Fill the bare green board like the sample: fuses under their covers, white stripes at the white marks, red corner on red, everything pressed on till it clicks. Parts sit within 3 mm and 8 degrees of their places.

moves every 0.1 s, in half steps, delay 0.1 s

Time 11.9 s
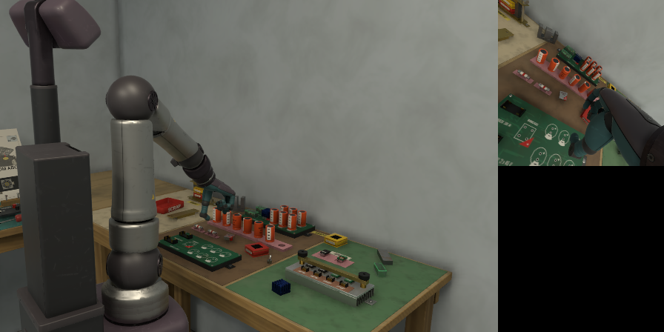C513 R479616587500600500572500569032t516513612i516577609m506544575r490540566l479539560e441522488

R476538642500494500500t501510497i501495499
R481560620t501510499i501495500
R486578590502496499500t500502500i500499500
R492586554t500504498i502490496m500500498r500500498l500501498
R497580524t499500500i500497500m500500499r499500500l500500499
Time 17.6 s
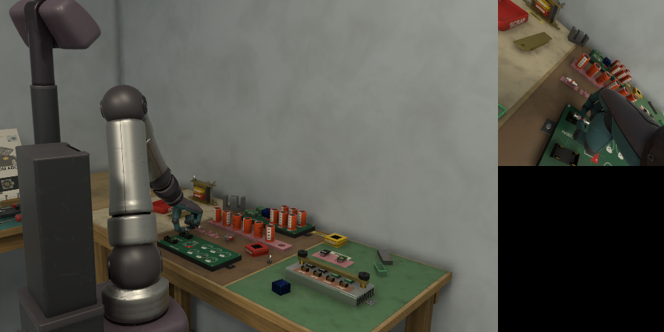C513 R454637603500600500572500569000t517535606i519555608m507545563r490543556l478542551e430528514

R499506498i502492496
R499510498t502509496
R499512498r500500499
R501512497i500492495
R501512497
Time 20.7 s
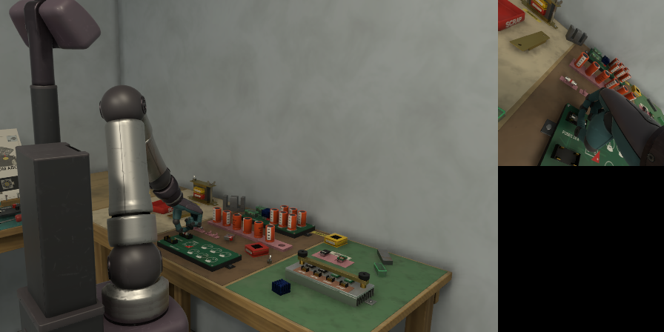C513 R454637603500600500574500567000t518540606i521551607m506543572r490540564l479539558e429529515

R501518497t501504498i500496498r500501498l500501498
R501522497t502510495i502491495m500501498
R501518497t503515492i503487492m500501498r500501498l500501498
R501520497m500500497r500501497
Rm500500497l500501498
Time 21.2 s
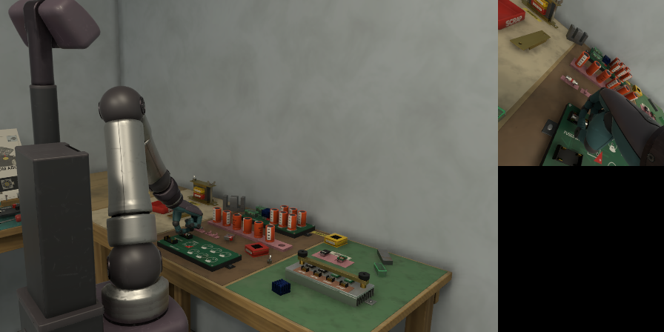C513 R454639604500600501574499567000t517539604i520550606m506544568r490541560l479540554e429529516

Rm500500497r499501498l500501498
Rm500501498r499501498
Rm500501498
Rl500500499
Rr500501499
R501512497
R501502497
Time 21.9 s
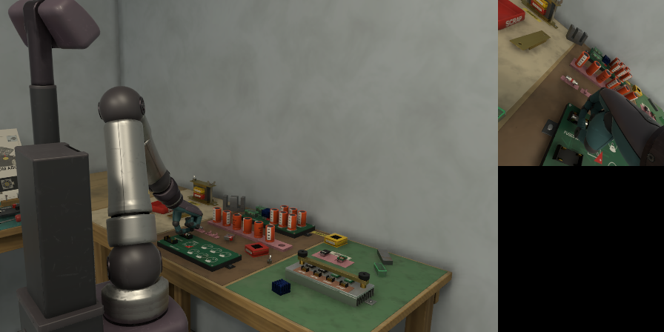C513 R454639604500600501574499567000t517539604i520550605m506545563r490543556l478541551e429529516

R501480497
R501454497
R505430504t502513493i502490493m500500501
R508422516500498500500t501503498i500500497m500500502r500500503l501498502
R515436542t500492500i498511500m500500506r500498505l501498506
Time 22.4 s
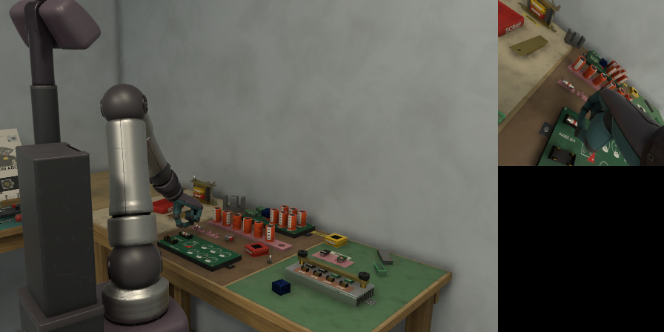C513 R454631604500600500574500567000t517540606i520550607m506545563r490543556l478541551e431528512

R524460569500496500500t500488502i498515501m500499506r500497508l500499505
R528482589500494500500m500499505r500498506l500499503
R532494598500494500500t500494501r500499505l500500502
R530506590500494500500m500500505r500500502
R525522570m500500504r500500501l501500502
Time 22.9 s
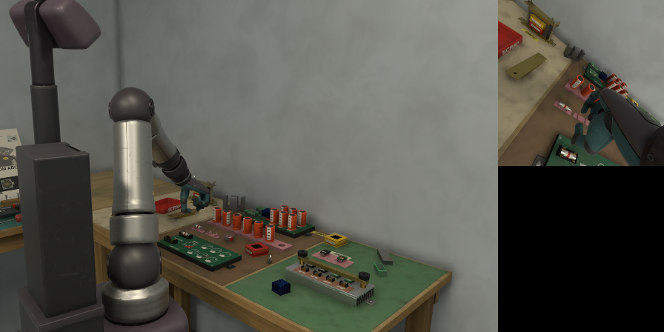C513 R459625620500600500572500570011t517529607i518565608m506544570r490540565l478539557e433530519

R517540545503496501500
R507554523l501500502
R502554508l500500501
R500546500
R498530496
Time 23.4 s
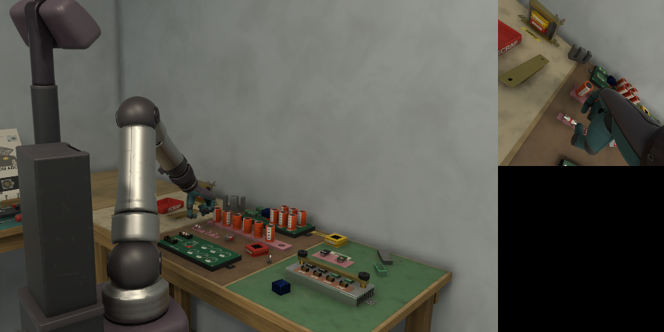C513 R462633628500600500570500571012t517528607i517566608m506544574r490540566l479539559e434536530

R498516496
hold
hold
hold
R501500502499500498500
R502504504
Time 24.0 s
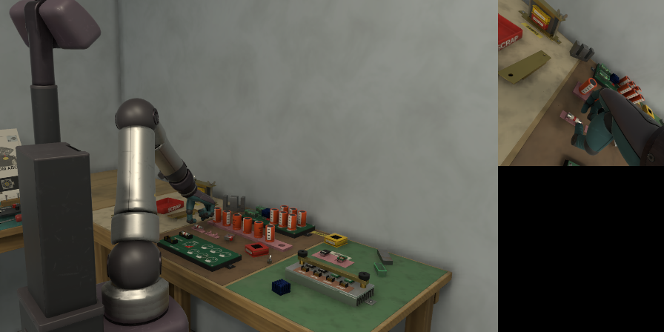C513 R462637628500600501570500571012t517528607i517566608m506544574r490540566l478539559e433537532

R501512506499498498500
R501520506
R500526504
R501528502500498500500t500505499i500495500
R499520498
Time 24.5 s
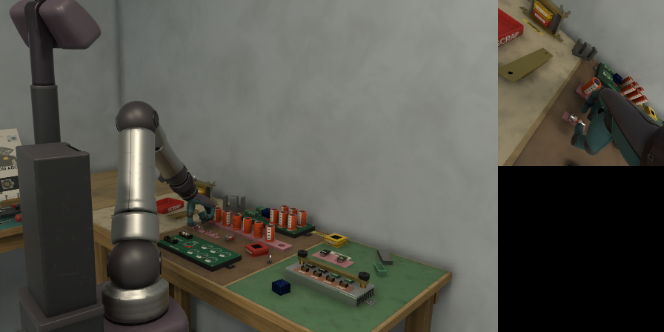C513 R462641629500600500570500572011t517528607i517565608m506544574r490540566l478539559e433539534

R501514497i500495500
Rt500502500i500495500
Ri500495500
Rt500502501i500495500
Rt501497500i501495500
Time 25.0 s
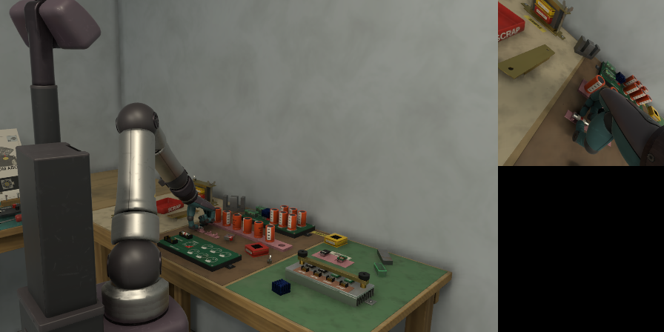C513 R462643629500600500569500572002t517533606i518557608m506544574r490540566l478539559e433540536

Ri501495500
Rt500501499i500499499
Rt500505498i500498497m500500498r500500498l500500498
Rt500506498i500497497m500500497r500500497l501500497
R498492496i501496498m500500497r500500497
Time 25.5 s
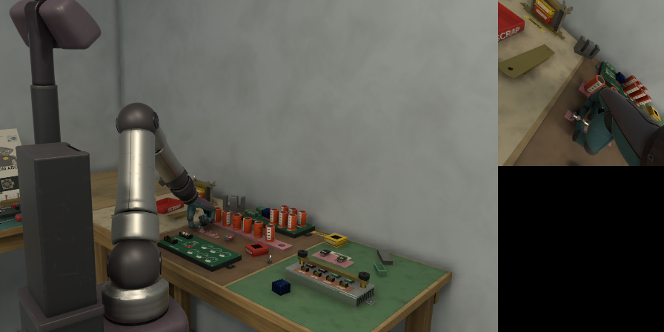C513 R462643629500600500569500572000t518534606i519554607m506544573r490540565l478539558e433540536

R498480496t500504499i501495498m500500497r500500497l501501497
R493460486m500500497r500500497
R486440469m500500497r500500497l500501498
R472430440m500500497r500500497l500500498
R457432412
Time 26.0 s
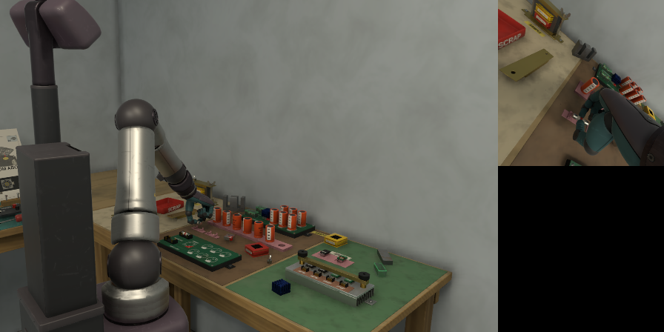C513 R461637627500600500569500572000t518535606i519554608m507544568r490540560l479540554e433537532

R445454389m500500497r500501497l500501498
R440488378
R439518376m500500497l500501498
R442538382
R452538401m500501498r500501499l500501499
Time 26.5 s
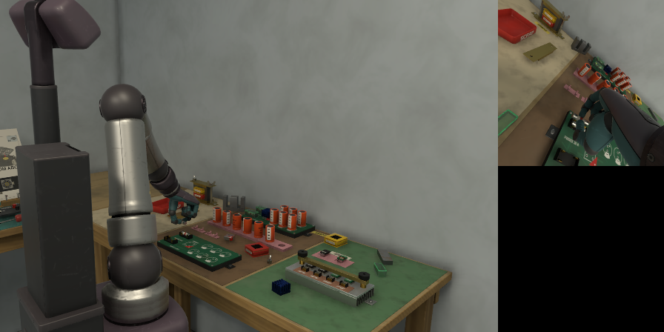C513 R449632604500600500569499572000t518535606i519554608m507544564r490541557l478541551e430528513

R466528430
R481514458
Rr499502499
hold
hold
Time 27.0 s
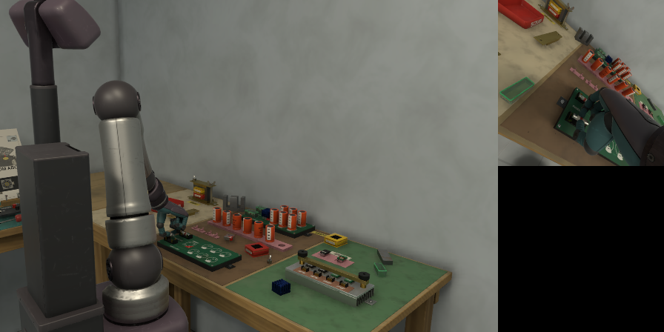C513 R444636593500600500569500572000t518535606i519554608m507545562r490543556l478542551e429525505

hold
R501500497499508503500t501506497i501493496m500500501r500500501
R501504497499516503500t501508496i501492495
R501508497t501509496i502491495
R501512497500508500500
R501512497r500500499
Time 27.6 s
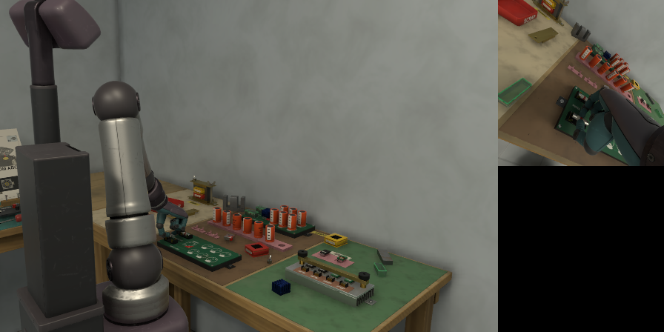C513 R444637593499600499574501568000t518535606i519554608m507545563r490543556l478542551e428526506

R501512497m500500499
R501510497
R501512497
R501514497
R499516498
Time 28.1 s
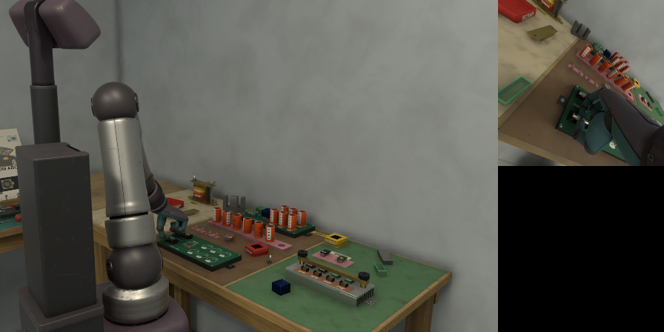C513 R444639593499600500574501567000t518536606i521554608m507545562r490543556l478542551e427526508

hold
R500512496
hold
hold
hold
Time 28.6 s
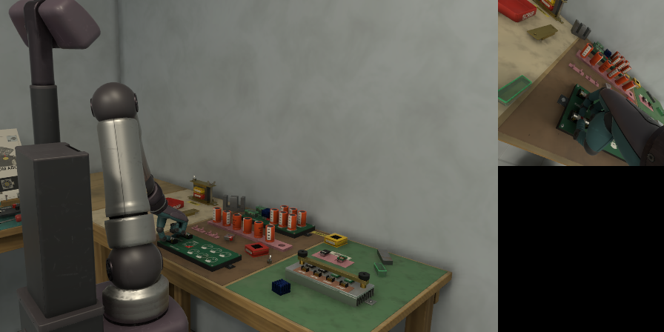C513 R444640593499600500574500567000t518536605i521554607m507545562r490543556l478542551e427527508

R499504498t501504499i500496498
R499500498t500499500i500499500
R499498498t500498500i500502500
R499494498t500495501i500504500
R499486498t500494501i500508500m500499503r500499502l500499501
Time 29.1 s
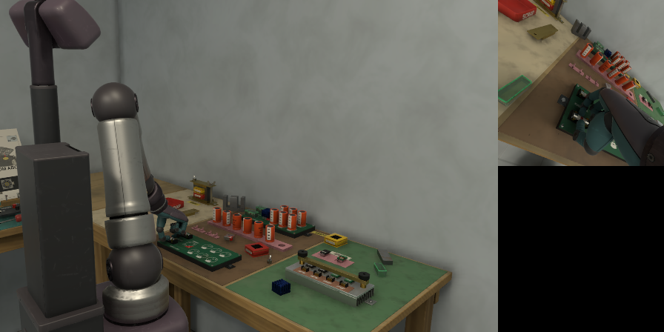C513 R444640593499600500574501567002t518534605i521556608m507545562r490543556l478542551e427527508

R501478497t500501501i498498499m500499512r500497510l501497509
R501476497t501510497i499490496m500499509r500498508l501498507
R501478497t500503500i499496500m500500507r500499507l501499506
Rt500502501i500497501
R499494498t500500502i500498502
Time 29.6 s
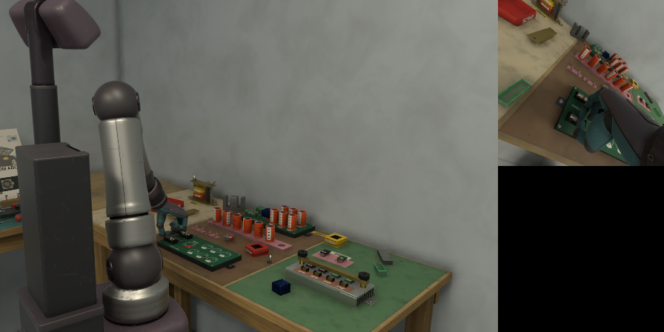C513 R444636592499600500574501567000t518536605i519554606m507543573r490540565l479539559e428526506

R499500498t500502501
R499502498t500504500
R499504498t500505500
R501506497
R501508497
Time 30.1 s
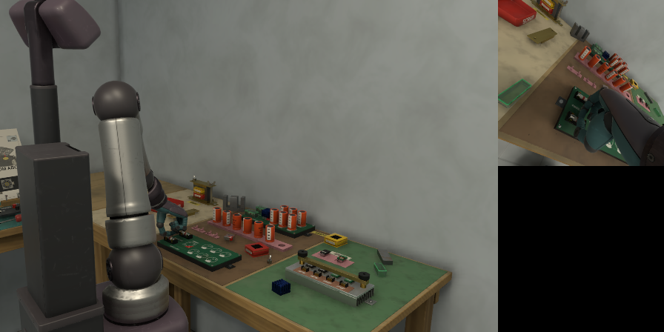C513 R443636592499600500574501567000t518539607i519552608m507543574r490540566l479539559e428526506

R501512497t500502498i501497498m500500499r500500498l500500499
R501514497m500500497r500500497l500500498
R501516497r500500497l500500497
R499518498t501507497i501493497m500500497r500501497
R499520498t502512494i502488494m500500497l501501498
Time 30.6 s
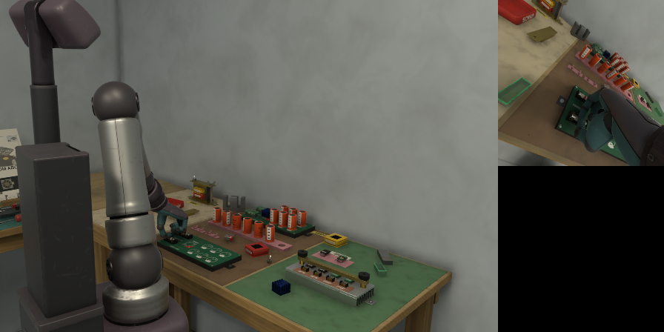C513 R444638593499600500574501567000t518540605i520551606m507544571r490540563l479539557e428526507

R499520498t502515492i502486492m500500497r500500497l501501498
R501520497m500500497r500500497l501501498
Rm500500497l500500498
Rm500500497r500501497l500500498
Rt503514493m500500497l500500498
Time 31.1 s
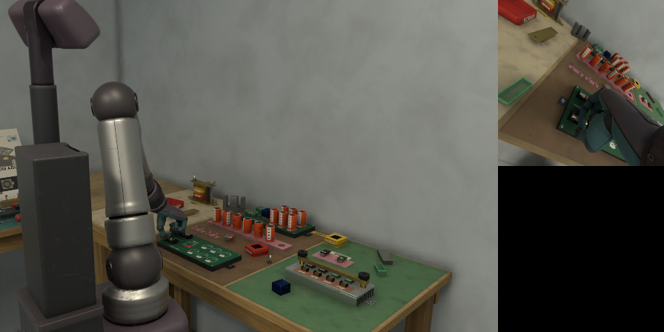C513 R443639593499600501574500567000t517540604i520550606m507544566r490541559l479540554e427526508

Rm500501498r500501498l500501498
Rm500501498
Rr500501499
R502510495l500501499
R502496495r499501499
R502472504t503512494i502490494m500500501r499501500l500500501
R501444520500500500500t502502499i500501498m500499505r500498502
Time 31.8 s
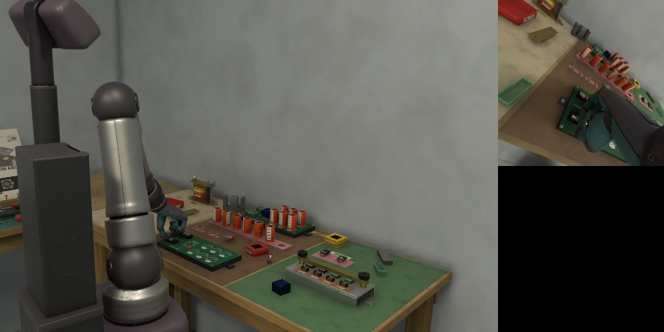C513 R443638593499600500574501567000t517540605i520550606m507545563r490543556l478542551e427526507

R500428536t501491501i498513501m500499508r500498507l501499504
R500436543t501486501i498517501m499499509r500498508l501498504
R500458536501500502500
R502478521m500500502r500500504l500500502
Rm500500502l500500502
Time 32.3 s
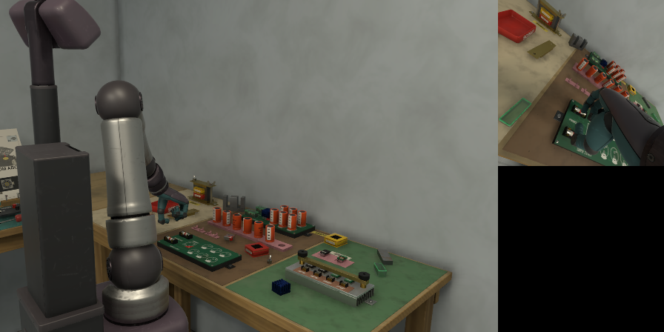C513 R443627600499600500574501567012t518528606i518567607m506543573r490540564l479540556e430525505

hold
Rl500500502
hold
Ri500500501l500500501
Rt500497504i499504506m500500504
Rt500488514i500516515m499505522
Rt499474518i503529516m499527543l501499501
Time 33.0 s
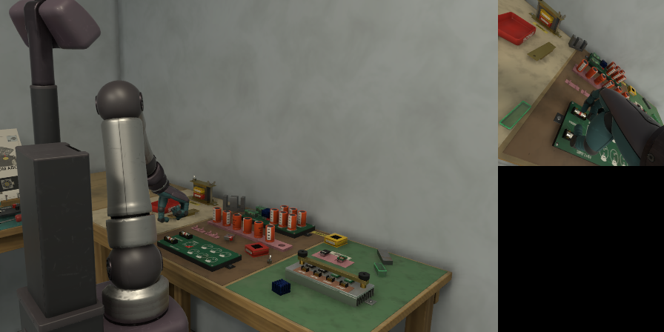C513 R444627600498600500574501567015t518526607i517569610m506543576r490540566l478540559e430525506

Rt500468511i504530508m500552543
Rt499476503i505516502m501555525
Rt498488499i504509499m501534506
Rt498495499m501516500
hold
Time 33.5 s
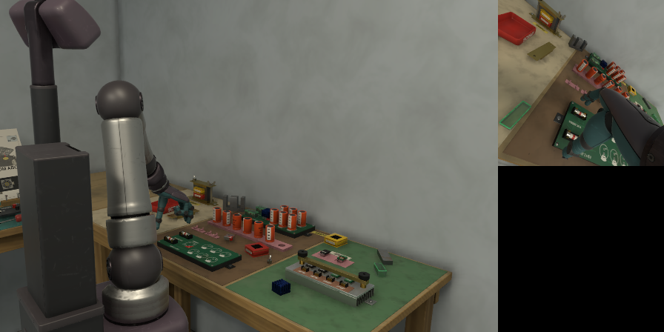C513 R444627600498600501574501567096t516490624i523605625m506602625r490540566l479539560e430525505

hold
R494484501500490500500t500511501i500486501m500489500
R486470507500476500500
R470456515500446500500t500514500i500488500m500489499
R457450522500420500500t499511500i501489500m500489500
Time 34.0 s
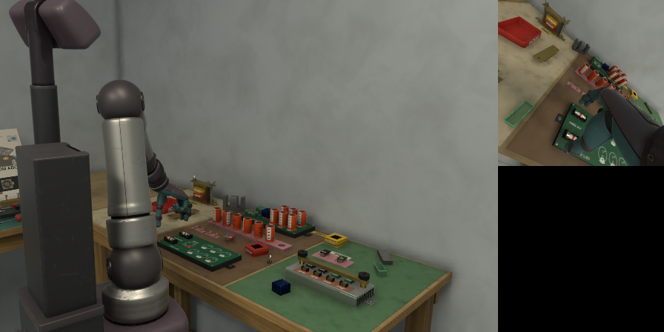C513 R442624601498600500569501573080t516499625i523592625m506596625r490540566l479539560e431525504

R448456526502406499500t499512500i501488500m500488500
R449470528502404499500t500514500i500488500m500488500
R449486528502406499500t500512500i500489500m500488500
R451494527502408499500t500509500i500495500m500489500
R451498527502408499500t500502500i500496500m500495500
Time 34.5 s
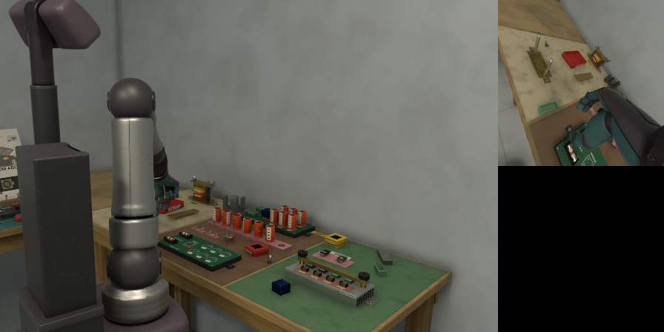C513 R433618606499600499518501598046t515517624i524577625m506579625r490540566l479539560e438524501

R451498527502408499500t500502500i500498500m500497500
R451502527503408501500t500504499i500495499m500497499r500500499
R452516525503414501500t500502500i500499500m500499500
R459536521501424502500
R471556513501448502500
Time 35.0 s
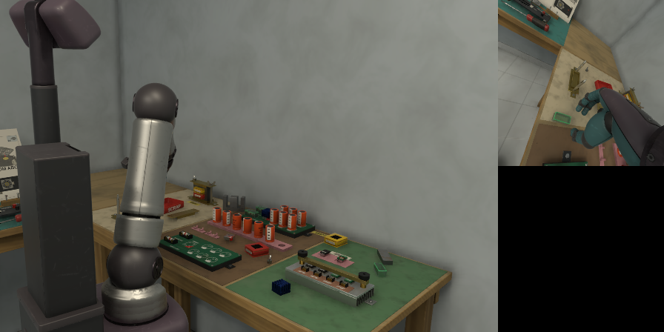C513 R422619613501600500450501587035t515522624i524571625m506572625r490540566l479539560e449527511

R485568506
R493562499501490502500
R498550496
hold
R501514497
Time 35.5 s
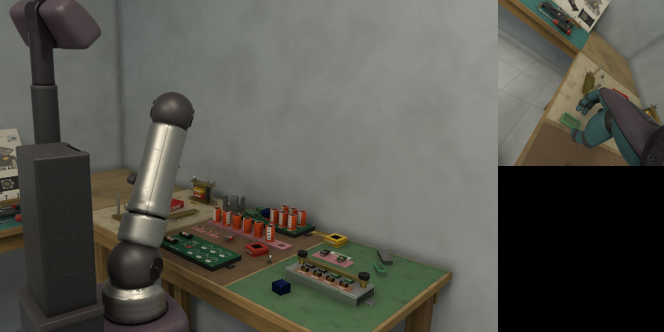C513 R419631614500600500436500577036t515522624i524572625m506572625r490540566l479539560e456532521

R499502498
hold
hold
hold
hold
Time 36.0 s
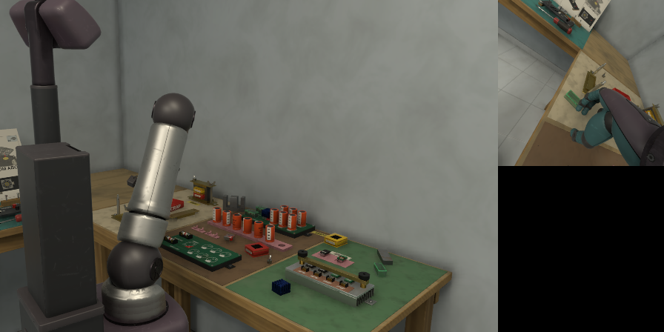C513 R419632614500600500436500577036t515522624i524572625m506572625r490540566l479539560e457533522

R488488504500506500500
R474478511500512500500
R453480522500522500500
R441490530500528500500
R441506530500528500500
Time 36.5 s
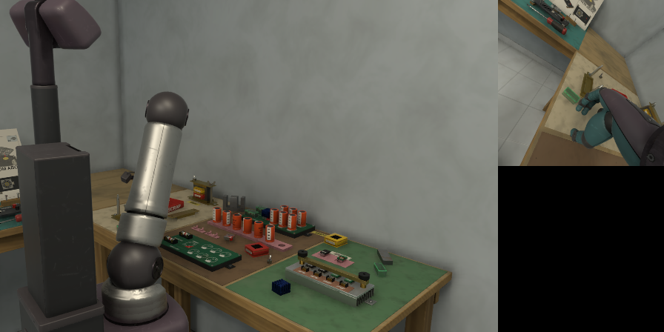C513 R415630616500600500442500581036t515522624i524572625m506572625r490540566l479539560e453532522

R452514525500522500500
R471514513502514499500
hold
hold
hold
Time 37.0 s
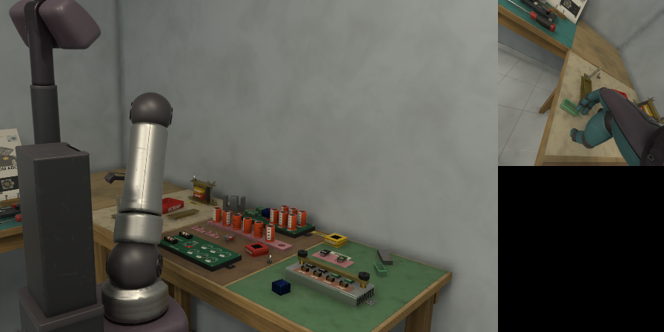C513 R407632621500600500452500588036t515522624i524572625m506572625r490540566l479539560e443533526

hold
R488488504500502500500
R479480511
R464482518500504500500
R459494521
R466506517
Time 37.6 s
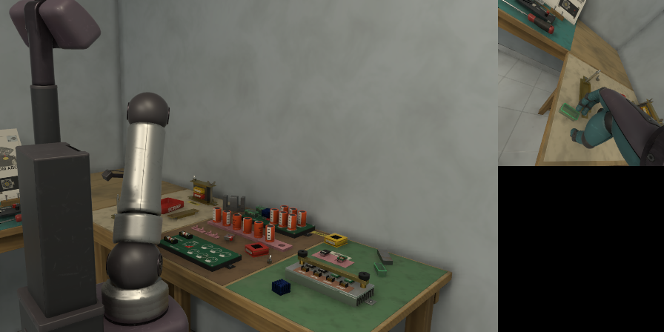C513 R404630622500600500454500589036t515522624i524572625m506572625r490540566l479539560e441533526

R479514511501502502500
R490512503
hold
R498502496500500500500
hold
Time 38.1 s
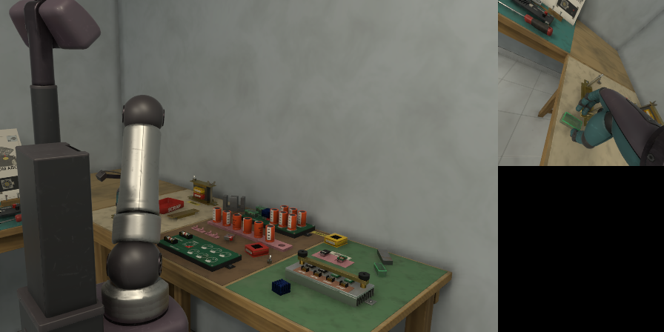C513 R400632625500600500455500589036t515522624i524572625m506572625r490540566l479539560e438535529

R501500497
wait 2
R498506501
R497516504502498499500
R497530504
R497538504t500505500i500495500m500495500
